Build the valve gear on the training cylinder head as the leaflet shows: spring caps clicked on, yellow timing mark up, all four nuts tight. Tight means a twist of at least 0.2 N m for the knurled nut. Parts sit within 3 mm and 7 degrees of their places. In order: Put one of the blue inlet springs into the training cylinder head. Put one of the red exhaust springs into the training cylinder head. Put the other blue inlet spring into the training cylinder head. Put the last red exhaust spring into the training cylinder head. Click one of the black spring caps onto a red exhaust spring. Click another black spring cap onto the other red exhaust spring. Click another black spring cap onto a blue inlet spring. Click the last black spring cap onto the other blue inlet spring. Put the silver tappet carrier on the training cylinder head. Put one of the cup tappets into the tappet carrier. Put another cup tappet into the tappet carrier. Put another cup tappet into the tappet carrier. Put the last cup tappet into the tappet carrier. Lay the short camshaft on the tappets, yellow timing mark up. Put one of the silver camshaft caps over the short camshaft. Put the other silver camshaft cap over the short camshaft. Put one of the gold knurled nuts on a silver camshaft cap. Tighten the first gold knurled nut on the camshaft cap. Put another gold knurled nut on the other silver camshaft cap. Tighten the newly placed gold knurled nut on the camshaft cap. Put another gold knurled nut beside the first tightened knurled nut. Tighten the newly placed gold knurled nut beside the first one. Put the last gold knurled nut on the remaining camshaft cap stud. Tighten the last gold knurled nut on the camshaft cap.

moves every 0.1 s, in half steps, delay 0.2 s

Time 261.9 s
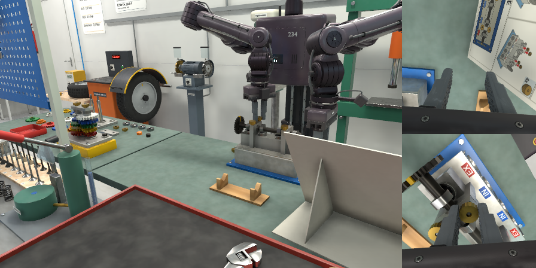C519 R551581522500600499594500534023e495484563 L578583442500600500438500421041e645493466

R497500503500522500500
R497500503500504500500
hold
R499500503
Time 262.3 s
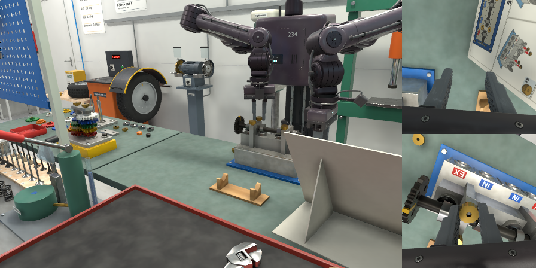C519 R551581522500600500599500484023e494486562 L578583442500600500438500421041e645493466

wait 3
R497500503500498500515
R495500504500498500510
hold
R495500504500492500500
R495500504500450500500
